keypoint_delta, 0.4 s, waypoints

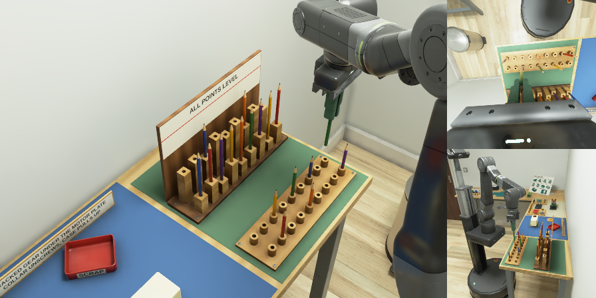R 215 667 803, 0 100 0, -63 0 -78, 6. Base. Camera 890, 0 69 72, 100 1 0

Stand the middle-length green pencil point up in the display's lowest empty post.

R428429607497499495504499504 B500500500
